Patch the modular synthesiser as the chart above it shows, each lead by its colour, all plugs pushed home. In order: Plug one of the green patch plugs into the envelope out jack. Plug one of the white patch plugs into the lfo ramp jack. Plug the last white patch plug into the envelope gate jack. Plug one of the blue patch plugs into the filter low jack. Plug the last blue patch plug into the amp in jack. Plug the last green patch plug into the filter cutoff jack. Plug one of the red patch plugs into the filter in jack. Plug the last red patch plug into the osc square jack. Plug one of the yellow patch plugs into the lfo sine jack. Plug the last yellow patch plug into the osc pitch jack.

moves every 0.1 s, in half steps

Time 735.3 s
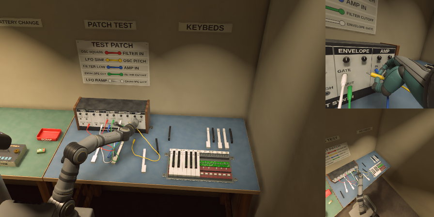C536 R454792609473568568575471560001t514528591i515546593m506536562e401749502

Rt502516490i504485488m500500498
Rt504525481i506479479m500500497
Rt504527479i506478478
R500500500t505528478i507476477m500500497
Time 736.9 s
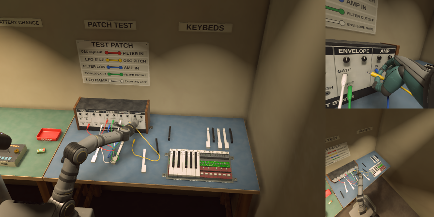C536 R454792609473568568575471560000t515529591i516545592m506538552e401749502

Rt502518489i504483487
R499502502
hold
Rt501514492i503486490
R500500500
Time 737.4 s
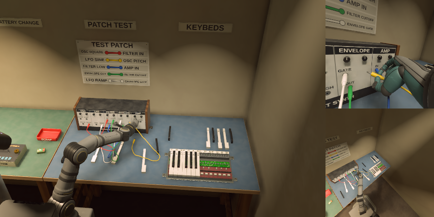C536 R453792609473568568575471560000t515529591i516545592m506538552e401749502

hold
hold
R498480490t502516491i503485489
R495458478t502516490
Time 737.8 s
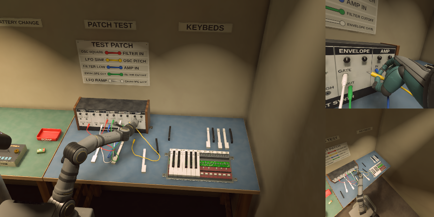C536 R453791609473568568575471560000t515529591i516545592m506538552e400749502

R492424455501494498500t502517490i504484488
R494402434501490498500t502517489
R496384412501486498500i504483487
R499380396498486499500t502519488i504482486
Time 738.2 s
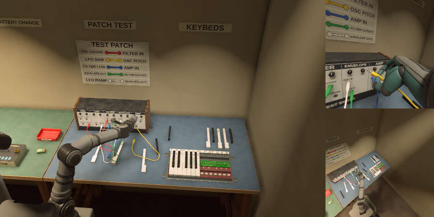C536 R452775598470568567571469563000t515529590i516545592m506538552e397744494

R501378388494488498500t503521485i505480483
R502378386488492498500t504524483i506478481
R501378385483496499500t504526480i506477478
R501378385477504500500t504527478i507476475
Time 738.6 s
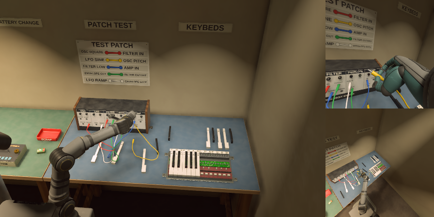C536 R452755579468572561568472568000t515530590i516545592m506538552e392740483

R501378385473514499500
R499378386470526499500
R499378386472538500500
R494380390473548501500
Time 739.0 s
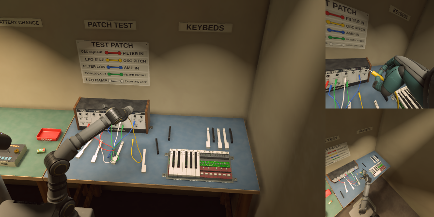C536 R453736560477581553577482561000t515530590i516545592m506538552e388738476

R472394410478552505500
R442416445481552508500
R415464503483544515500
R399510557481536520500
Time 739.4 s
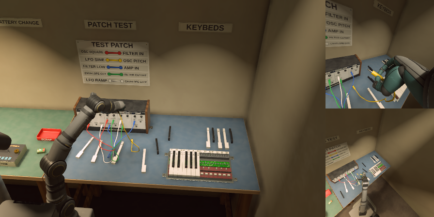C536 R444724551486586549592493539000t515530590i516545592m506538552e386738474

R393546594481532520500
R389560608482532516500
R388564610488532508500
R389566608494534501500
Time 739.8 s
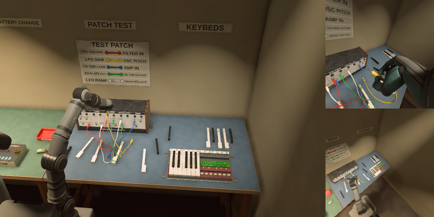C536 R426734568487589543598504521000t515530590i516545592m506538552e385738480

R392576605499534494500
R398590597503534487500
R412610586502532481500
R425628573505528475500t504525479i507476476
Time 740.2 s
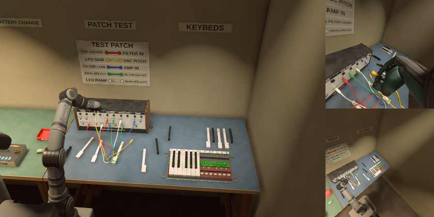C536 R410749584502590544600496502000t515530591i516545592m506538552e383740487

R440642562504524473500t503522483i505478480m500501499
R449650554507520469500t503519487i505481484m500501498
R453654549507514469500t502515490i504484488
R457656547508508471500t501513492i503486490m499500500
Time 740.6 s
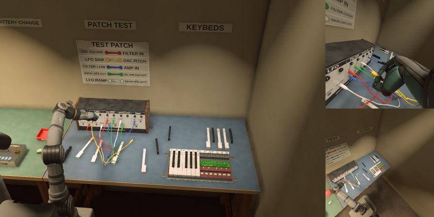C536 R401773593523586546597479491000t515530590i516545592m506539551e379741493

R460652553511502473500
R466646558513498477500
R474624567511498483500
R485598570509498489500
